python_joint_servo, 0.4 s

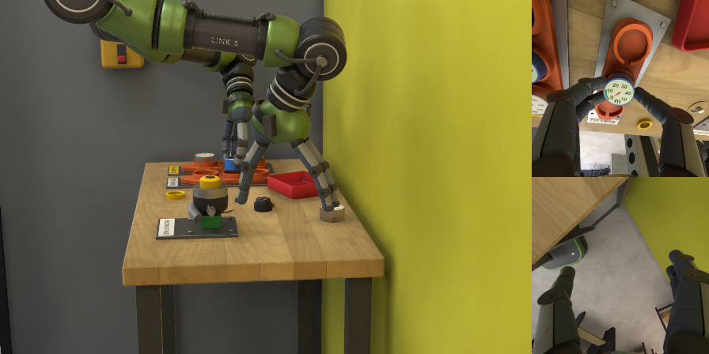R joints -16 43 39 18 -113 29, 617 -34 138, 6 1 -100, 98 -20 6, 126, tips 0 -75 146, 12 74 147, -12 74 147. L joints 60 25 53 36 -106 64, 359 580 54, -7 -15 -99, 51 -85 9, 34, tips 0 25 144, 12 -26 147, -12 -26 147. Torso joints 815. Base. Camera 911 -1303 481, -24 94 -23, 97 25 -1
right.servo_j([-0.278, 0.742, 0.676, 0.321, -1.977, 0.509])
right.gripper.move(0.126)
right.move_thumb(0.000, -0.075, 0.146)
right.move_index(0.012, 0.074, 0.147)
right.move_middle(-0.012, 0.074, 0.147)
left.servo_j([1.054, 0.433, 0.917, 0.627, -1.847, 1.122])
left.gripper.move(0.034)
left.move_thumb(0.000, 0.025, 0.144)
left.move_index(0.012, -0.026, 0.147)
left.move_middle(-0.012, -0.026, 0.147)
torso.move(0.815)
base.move(0.000, 0.000, 0.000)

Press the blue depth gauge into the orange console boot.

right.servo_j([-0.279, 0.743, 0.674, 0.321, -1.976, 0.509])
left.servo_j([1.027, 0.304, 1.183, 0.556, -1.888, 1.014])
left.gripper.move(0.019)
left.move_thumb(0.000, 0.005, 0.137)
left.move_index(0.012, -0.007, 0.141)
left.move_middle(-0.012, -0.008, 0.141)
